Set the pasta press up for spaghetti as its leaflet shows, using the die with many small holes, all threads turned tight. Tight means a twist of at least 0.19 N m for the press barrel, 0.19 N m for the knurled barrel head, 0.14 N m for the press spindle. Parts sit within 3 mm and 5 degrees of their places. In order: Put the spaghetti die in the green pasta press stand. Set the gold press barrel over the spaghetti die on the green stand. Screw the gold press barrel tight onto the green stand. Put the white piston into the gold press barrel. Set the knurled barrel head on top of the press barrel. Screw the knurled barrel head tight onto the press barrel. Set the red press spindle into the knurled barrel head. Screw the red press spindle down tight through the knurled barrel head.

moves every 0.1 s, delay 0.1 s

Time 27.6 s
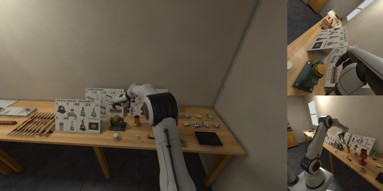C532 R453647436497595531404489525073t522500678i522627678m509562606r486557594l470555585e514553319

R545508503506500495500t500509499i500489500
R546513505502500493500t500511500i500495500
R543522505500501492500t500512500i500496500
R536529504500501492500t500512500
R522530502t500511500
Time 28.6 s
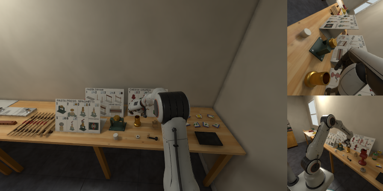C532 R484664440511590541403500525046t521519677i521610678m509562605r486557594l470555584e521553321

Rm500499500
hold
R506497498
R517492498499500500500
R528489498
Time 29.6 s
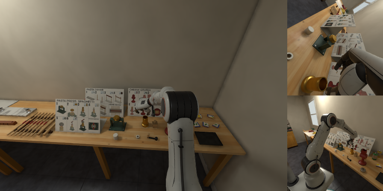C532 R499663439510591539403500526043t521522677i521611678m509561606r485557594l470555584e527552320

hold
hold
hold
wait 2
R499499499
hold
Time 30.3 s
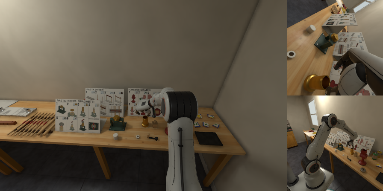C532 R499664438511591539403500526043t521522677i521611678m509561606r485557594l470555584e527552320

hold
hold
R507505499
R513512499t500501500
R513519499t500505500i500496500m500500499r500501499
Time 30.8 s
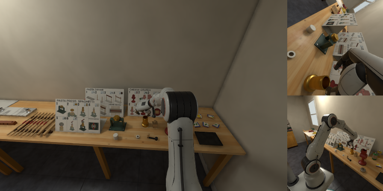C532 R500665439511591539403500526043t521522677i521611678m509561606r485557594l470555584e527552320

R508522499t500503500i500498500m500501500r500501500
R503521499t500504500i500497500
R500517498t500499500i500499500l500500501
R500509498t500499500
Rt500499500
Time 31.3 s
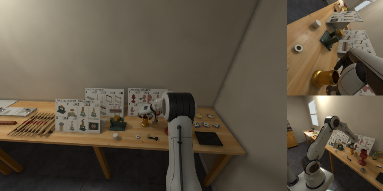C532 R503676438510592539403500526038t521526677i522608678m509562605r486557594l470555584e529556325

Rl501500500
hold
Rt500504500i500497500
Rt500506500i500495500
Ri500495500
Rt500505500i500495500
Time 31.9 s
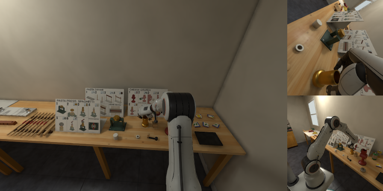C532 R503677438510591539403500526035t521528677i522605678m509562605r486557594l470555585e529556325

Rt500505500i500495500
Ri499495500
Rt500499500i499499500
Rt501508498i501491498m500500498r500500498l500500498
Rt502518496i503482496m500499495r500500496l501500496
Rt502525493i503475493r500500496
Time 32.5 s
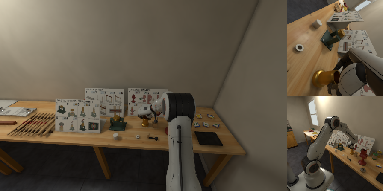C532 R503677438510591539403500526027t521533676i522600678m509562604r486557593l470555584e529556325

Rt502524494m500500495r500500496l501501496
Rt502525494i503476493m500500495r500500496l501501496
Rt502524494r500501496
Rm500500496r500501496l501501497
Rm500500496r500501496l500501497
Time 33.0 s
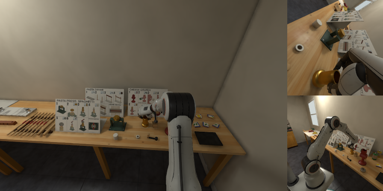C532 R503677438510591539403500526025t521534676i522599678m509562596r486558586l470556578e529556325

R500497499
R499487499500499500500m500500496r500501496l500501497
R497474499500498500500
R488462499501497500500m500501497r500502498l500501498
R478455497500495500500
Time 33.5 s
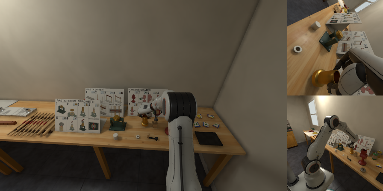C532 R501669438509591540403500523025t522534676i522598678m509562590r486559581l469558573e528553322

R468457496500494500500t500525494m500502499r499502499l500501499
R463460496500494500500
R460465495500493500500
R459466496500493500500
R457468495500494500500
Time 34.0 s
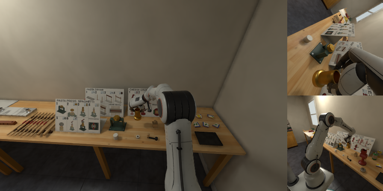C532 R484651437506591540401501513026t522534676i522599678m509564589r486561580l469559572e524550317

R456470495500494501500
R455473495500493501500
R455475495500493501500
R454478495500493501500
R453481495500494501500
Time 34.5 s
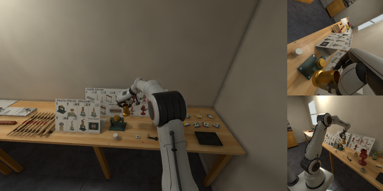C532 R456636435500591540400501499026t522534676i522599678m509564589r486561580l469559572e515551317

R454490495501494501500
R457499495501494501500
R473510496
R489516498500498501500
R499511499
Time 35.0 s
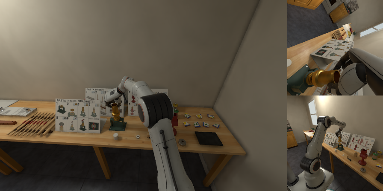C532 R438638433498592540400501492026t522535676i522599678m509564589r486561580l469559572e508555320

R501502499
hold
hold
hold
hold
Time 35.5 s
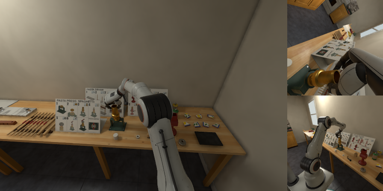C532 R437640433496591540400500491026t522535676i522599678m509564589r486561580l469559572e508556321

R502497499
hold
R502497499
hold
hold
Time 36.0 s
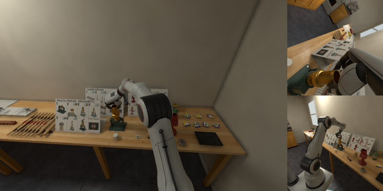C532 R438640433496591540400500491026t522535676i522599678m509564589r486561580l469559572e508556321

hold
R501498499
R502500499
R502502499
R502503499
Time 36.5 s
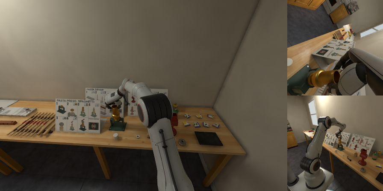C532 R438641433496591540400500491026t522535676i522599678m509564589r486561580l469559572e508556321

R501503499
R501503499
R501502499
hold
R502499499
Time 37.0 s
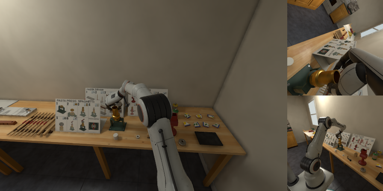C532 R438644433496591540400500491026t522535676i522599678m509564589r486561580l469559572e508556322

R502499499
R501500499
R501500499
R501501498
R501500498
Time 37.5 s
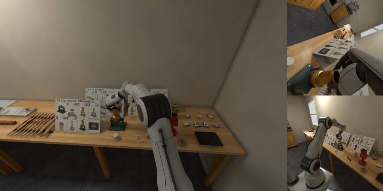C532 R438645433496591540400500491026t522535676i522599678m509564589r486561580l469559572e508557322

R501500499
R501500499
R501501499
R501501499
R501497499
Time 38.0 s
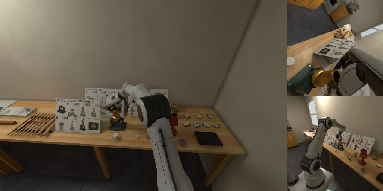C532 R438647433496591540400500491026t522535676i522599678m509564589r486561580l469559572e508557322

hold
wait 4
R501498499501508500500
R500498499501516500500
R499499499500519500500
R500499500500520500500
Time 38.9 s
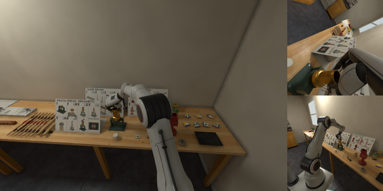C532 R438647434503591540400500506026t521535676i522599678m509564589r486561580l469559572e507554319

R500499500501520500500
R500499500501519499500
R500499500500518499500
R500499500500518500500
R500499500501517500500
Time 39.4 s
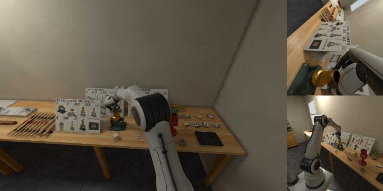C532 R438647434515592537407500538025t521535676i522599678m509564589r486561580l469559572e504552315

R500499500501516500500
R501498500501514500500
R501495500
R502493499500502499500
hold
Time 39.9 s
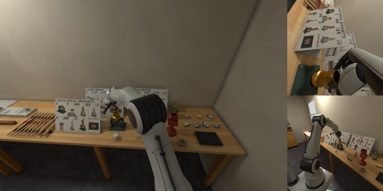C532 R438647434524592533420500560025t521535676i522599678m509564589r486561580l469559572e501552313

hold
R502492500
R502491500
hold
R501491499
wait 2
R501497499
hold
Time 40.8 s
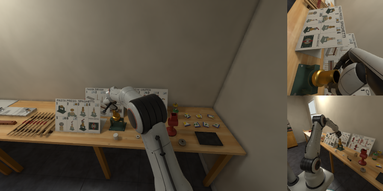C532 R438647433524591532420501560025t522536676i523600678m509564589r486561580l469559572e501552312

hold
hold
R501497499
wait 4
R501499499t499512497i501487497
Rt500501500i500500501r501500500l499500500
Rt500499500i500501500
Rt500499500i500502500
Rt500499500
Rt500498500i500502500r499500500l501500500
Rt500490500i500508500m500499506r499499502l501500502
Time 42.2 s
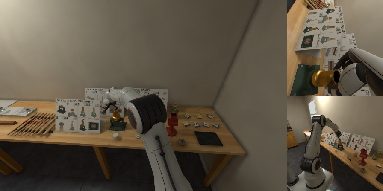C532 R437647434524591533420500560030t522532677i522603678m509564589r486561580l468559572e501552313

Rm500499508r499497509l502496505
Rt499494500i499504500m500500508l502497508
Rm500500508r500499504l501499504
R508498504499499502500m500499507r500500503l501498504
R518498511498498505500m500499506r500500503l501498504
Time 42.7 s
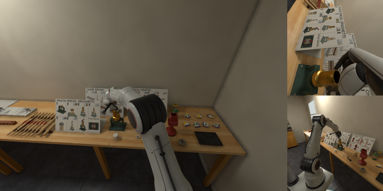C532 R438647434523592532419500559041t521524677i521609678m509563602r486558588l469556579e502552313

R526498517497497508500
R531499513497496510500r500500503
R535501505497496510500r500500503l500501502
R538502497497496509500
R535502482496496510500
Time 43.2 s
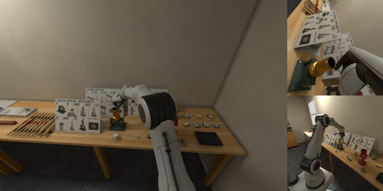C532 R452648439509595529417491554041t521524677i521609678m509562605r486558593l470555584e509551316

R529502467494495512500
R513502458494495513500
R494502457494495512500
R475504465493494511500
R463503479493494511500
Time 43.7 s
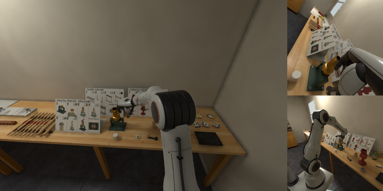C532 R457649420485597521415477548041t521524677i521609678m509562605r486558594l470555585e518545308

R465503505494494508500
R476501528497495503500
R486501534499495501500
R494500530500496500500
R505500529500498500500i497502500
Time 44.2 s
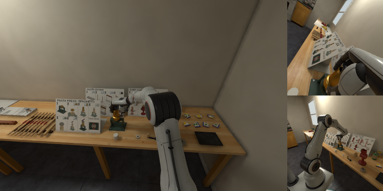C532 R442650428475596511412473539043t521524677i524613679m509562605r486558594l470555585e514555322

R514500525500498500500
R520499517501497501500i498491499
R524499509501497501500i499487499
R525499499500497501500i501484499
R523499490500496501500i503483499
